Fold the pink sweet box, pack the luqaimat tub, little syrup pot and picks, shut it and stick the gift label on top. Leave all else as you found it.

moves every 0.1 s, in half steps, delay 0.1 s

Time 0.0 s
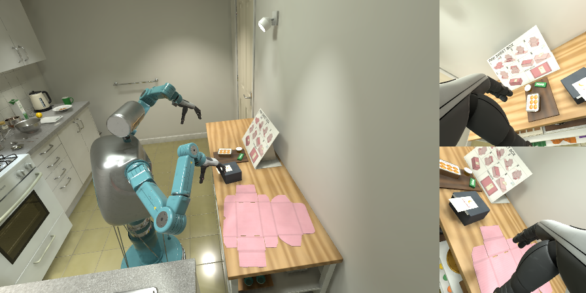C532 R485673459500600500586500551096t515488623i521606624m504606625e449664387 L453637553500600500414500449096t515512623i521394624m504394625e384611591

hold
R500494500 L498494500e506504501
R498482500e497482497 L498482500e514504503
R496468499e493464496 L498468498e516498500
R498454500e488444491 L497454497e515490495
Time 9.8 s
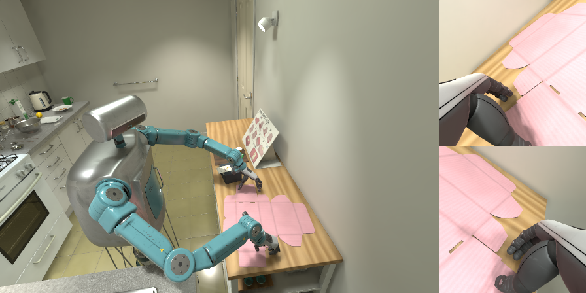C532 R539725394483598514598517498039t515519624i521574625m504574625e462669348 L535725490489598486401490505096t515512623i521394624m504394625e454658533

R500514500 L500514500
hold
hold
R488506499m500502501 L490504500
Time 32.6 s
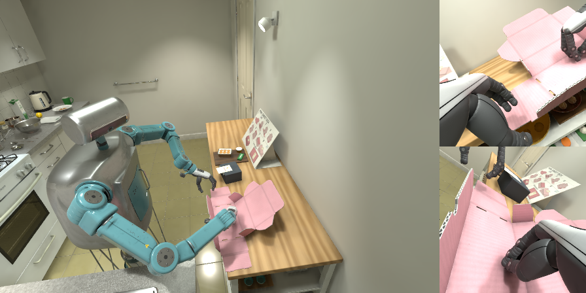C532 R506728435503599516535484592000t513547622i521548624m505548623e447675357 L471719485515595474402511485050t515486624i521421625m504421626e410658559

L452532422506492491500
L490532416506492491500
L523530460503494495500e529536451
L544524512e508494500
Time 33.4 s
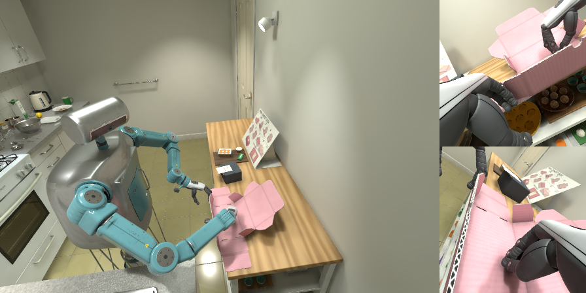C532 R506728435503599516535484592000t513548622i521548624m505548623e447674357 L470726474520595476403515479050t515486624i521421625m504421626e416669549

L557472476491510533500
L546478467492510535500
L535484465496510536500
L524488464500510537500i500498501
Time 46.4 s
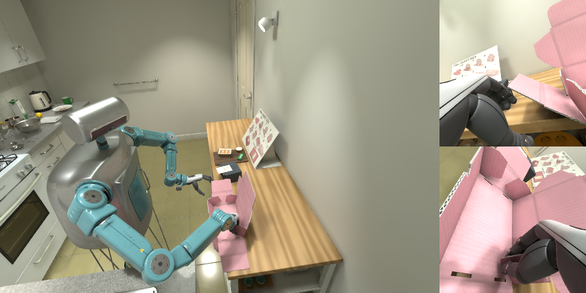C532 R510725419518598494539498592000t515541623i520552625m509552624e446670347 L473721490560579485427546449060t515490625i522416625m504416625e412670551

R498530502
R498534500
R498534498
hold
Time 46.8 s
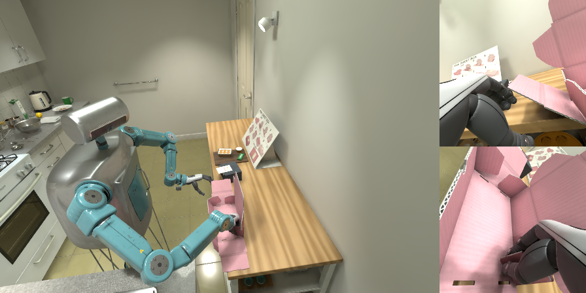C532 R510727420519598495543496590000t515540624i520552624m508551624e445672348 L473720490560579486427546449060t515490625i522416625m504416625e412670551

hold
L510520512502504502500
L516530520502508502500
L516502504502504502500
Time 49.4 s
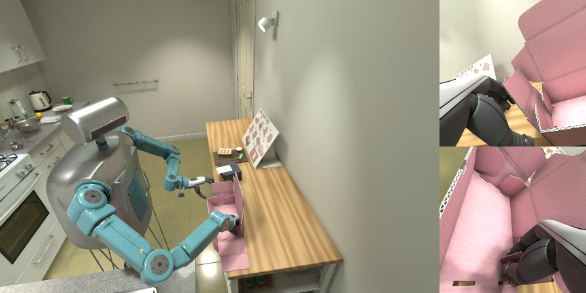C532 R510727420519598495543496590000t515540624i520552624m508551624e445671348 L478711473553585499426545450060t515491625i521416626m504416625e419682533

R499532496 L519504461513486499500e510530428
L534502485508492500500e507512461
L544502498506496499500i500500499e513498480
L544502498504498501500
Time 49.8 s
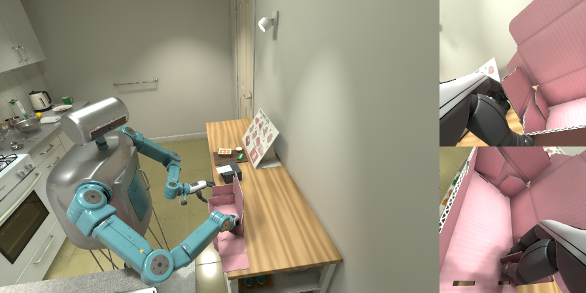C532 R510727420519598495543496590000t515540624i520552624m508551624e445671348 L481712467554583511432551448061t515491625i521415626m504416625e421687520

L527504498502498500500
L512502501
hold
Lt502499500
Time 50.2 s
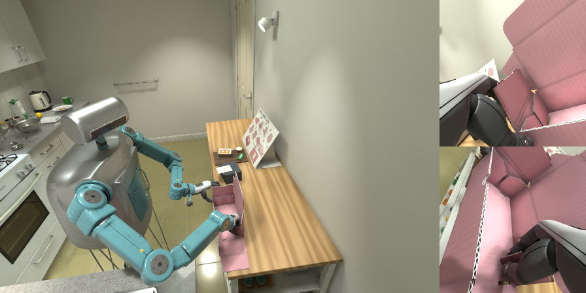C532 R510727420519598495543496590000t515540624i520551624m508551624e445671348 L486711467554583513433552448061t514492625i521415625m504416625e423686518

Li501500501
Lt503498499e481518494
L504502499e460538485
Li500501500e450544478
Lt502498500e448544474
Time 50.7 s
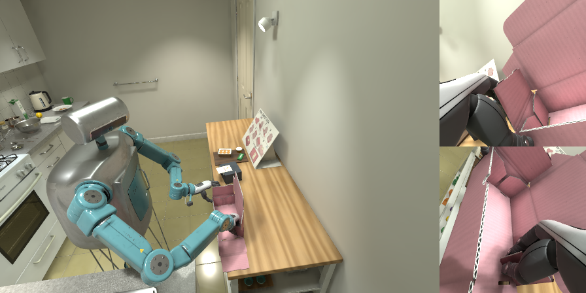C532 R510727420519598495543496590000t515540624i520551624m508551624e445671348 L486711467554583513432552448061t515491624i522415626m504416625e419690517

Le445540469
Le446538465
Li499500500e461526475
L504504501
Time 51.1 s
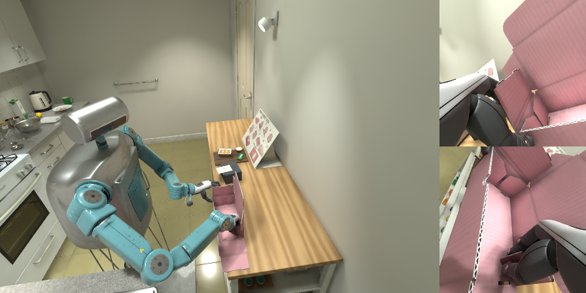C532 R510727420519598495543496590000t515540624i520551624m508551624e445671348 L486711467554583513432552448060t515491624i522416625m504416625e408698510

Lt501498501
hold
hold
Lt501498500
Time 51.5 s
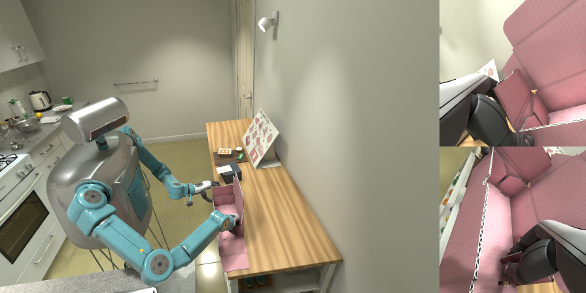C532 R510727420519598495543496590000t515540624i520552624m508551624e445671348 L486711467554583513433552448060t516491624i521416625m504416625e406700509

L504504499502506498500
L505506497506518493500
L505508495508528490500
L506510493510532490500
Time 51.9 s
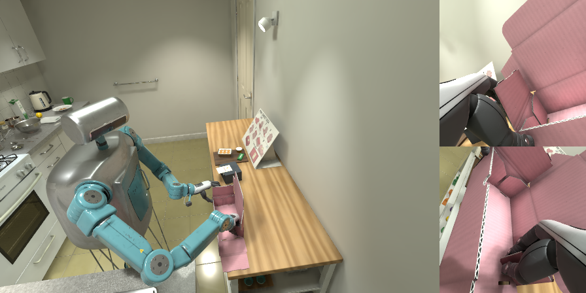C532 R510727420519598495543496590000t515540624i520552624m508551624e445671348 L486711466557582511431554453059t516490624i521416625m504416625e405699512

L504510493510534492500t500499500i501500500
L506510493510534494500
L506510491511534498500i501501500
L507512489512534501500
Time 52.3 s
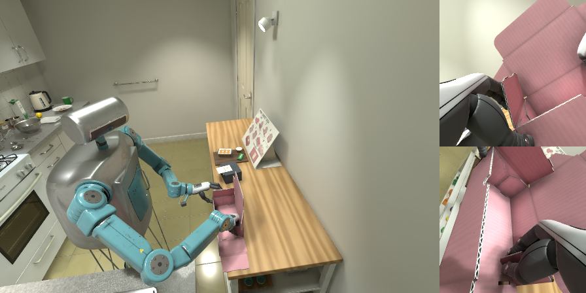C532 R510727420519598495543496590000t515540624i520551624m508551624e445671348 L486713465563577503426562474060t516490624i520414625m504416625e403697522

L507514487514534503500i502502501e511474541
L507518487514534503500t500500501i502503501e514474538
L507522487516532500500e511478533
L505526489517530496500i502504500
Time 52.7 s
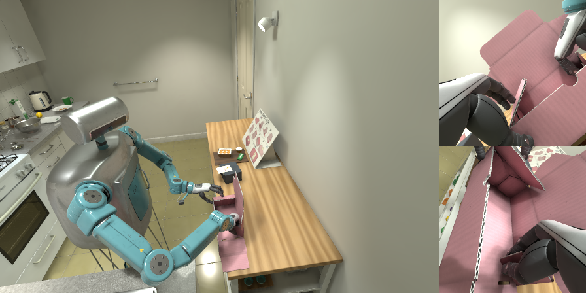C532 R510727420519598495543496590000t515540624i520551624m508551624e445671348 L487714463562578495422563499061t515490624i521414626m504416625e405692531

L502522492516528504500t500496500i501500500m500501500
L499510496514522520500t500492499i500501499m501504499
L498500500513516532500t499493499i499501500
L498496500514516536500
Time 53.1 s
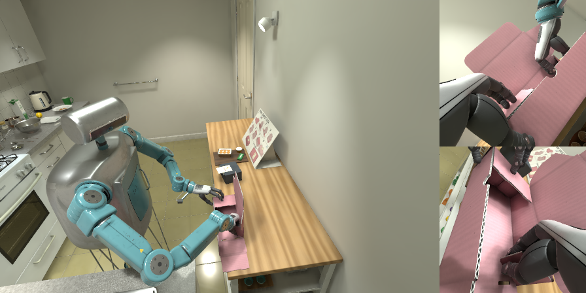C532 R510727420519598495543496590000t515540624i520551624m508551624e445671348 L486717461559580492422559520061t516489625i522413626m503413625e407688537

L498496502514518536500i500502500m501505500
L501498504515522534500t500506500m501503500
L503498507515524532500i500503499
L505498507515526532500i500502500m501504501e544436516
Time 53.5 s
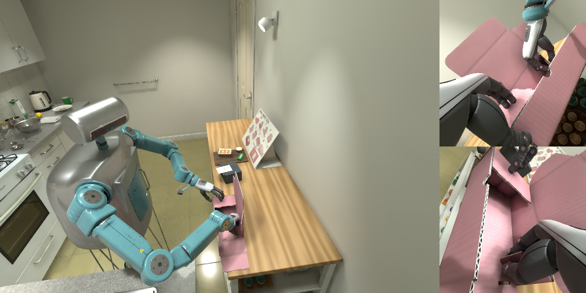C532 R510727420519598495543496590000t515540624i520552624m508551624e445671348 L485715462538592495415537536056t515485624i521415625m504413625e416678541

L505502507509528523500i500502500
L506510508502528502500m501505500
L506518510491528486500i500499500
L508522508486524478500i500499500m500504500
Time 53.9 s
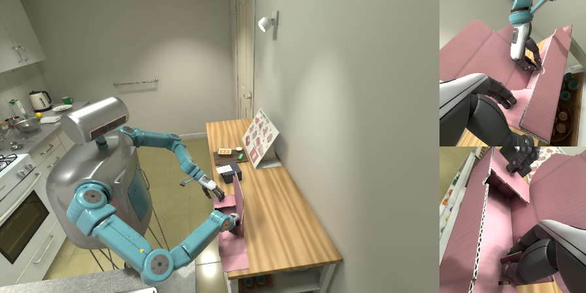C532 R510727420519598495543496590000t515540624i520552624m508551624e445671348 L486713463527596495420525555060t515490624i521417625m504415625e421668545

L512524503486516478500
L517528496489508483500
L522526493497506497500
L522518495509506516500m500500501
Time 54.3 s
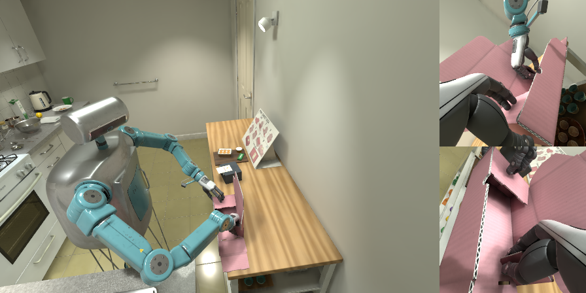C532 R510727420519598495543496590000t515540624i520552624m508551624e445671348 L488716463541589481433543561059t515491624i521416625m504418625e414673548

L521508497516508528500
L521502497519508533500
L525506499519504535500
L530514503515498534500m500501500
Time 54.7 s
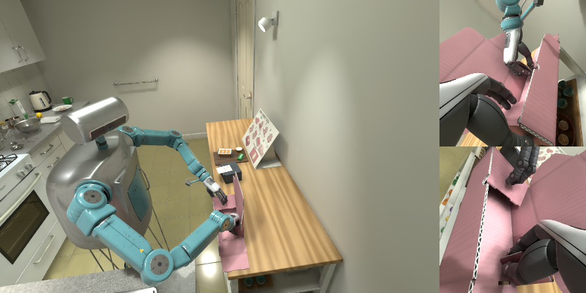C532 R510727420519598495543496590000t515540624i520552624m508551624e445671348 L491718462526596488432527568060t515491624i521416625m504416626e425662545

L526518504510502527500
L511516507509518516500
L498512508506530510500m499500500
L492510506505536507500
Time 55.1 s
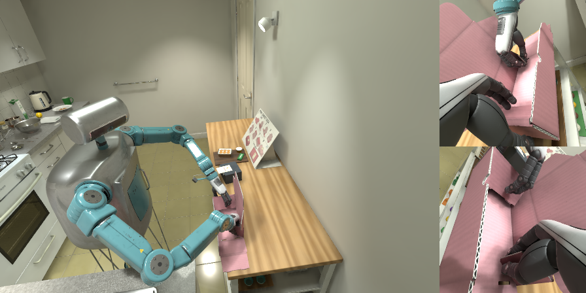C532 R510727420519598495543496590000t515540624i520552624m508551624e445671348 L494721463508600496432508573060t515491624i521416625m504416626e434653539

L492510506503538505500m500501500
L492510506503538505500
L492512506505538505500
L493512505505538505500
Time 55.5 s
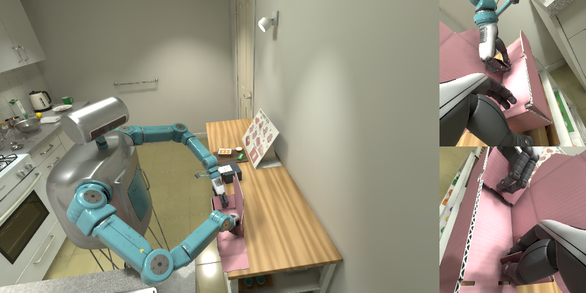C532 R510727420519598495543496590000t515540624i520551624m508551624e445671348 L492722465503600498454504589061t515491624i521416625m504415626e436651538

L495510503503530505500
L499506504502516502500
hold
Lm500503499
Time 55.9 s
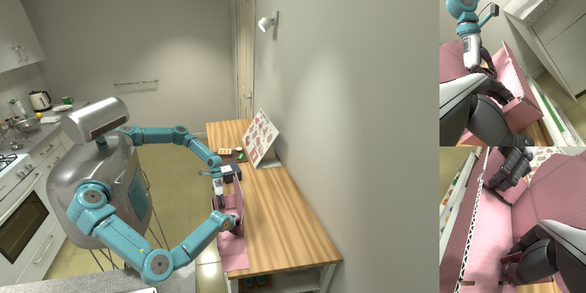C532 R510727420519598495543496590000t515540624i520552624m508551624e445671348 L490723466501600499474501596061t515491624i521416625m504415626e436654535

hold
Lt502487500i500513500m500499500
L502502500t503475500i502510502m500503500
Li503510502m500515500
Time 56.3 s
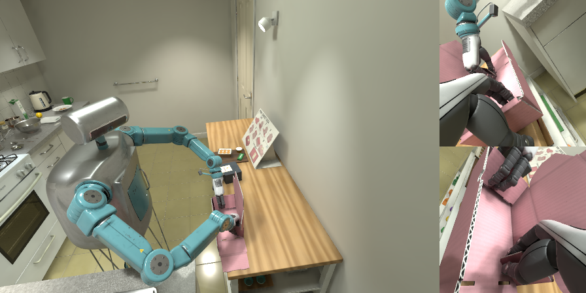C532 R510727420519598495543496590000t515540624i520552624m508551624e445671348 L490723466501600500474500597057t516489624i521418625m504415625e436654535

Lt501486500i503510501
Li503510501
Li501510500
Li499510500m500504500
